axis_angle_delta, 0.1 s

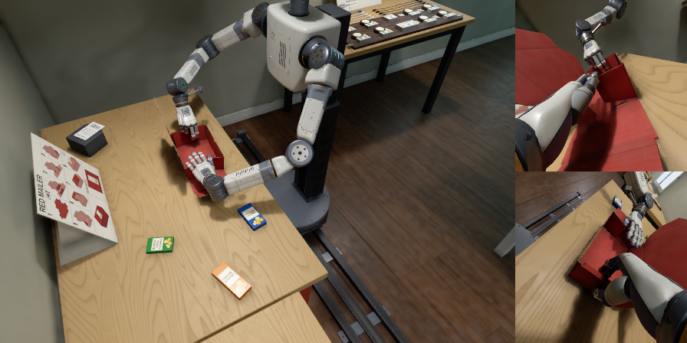R 501 -124 44, 3 -3 -100, 4 100 -3, 16, tips 16 35 124, 23 66 124, 6 65 124, -10 43 54, -22 41 52. L 533 119 6, -6 -52 -85, -7 85 -52, 28, tips 50 -106 73, 27 -143 97, 4 -154 102, -18 -145 97, -41 -122 85. Base. Camera 803 1123 1041, -32 -63 -71, -88 47 -1

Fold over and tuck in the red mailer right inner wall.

right position: -0.2 -0.5 -1.7; rotation: -0.06 0.98 -0.18 1.9; gripper: 0.1; thumb: -0.1 0.5 -0.1; index: 0.0 -0.1 0.0; middle: 0.0 -0.1 0.0; ring: 0.0 -0.1 0.3; little: 0.1 0.0 0.0
left position: -1.0 0.1 -2.0; rotation: 0.51 0.83 -0.24 2.5; gripper: 3.3; thumb: 1.2 0.6 0.3; index: 0.0 0.0 0.0; middle: 0.0 0.0 0.0; ring: 0.0 0.1 0.0; little: -0.1 0.3 0.3
base: 0.0 0.0 0.0
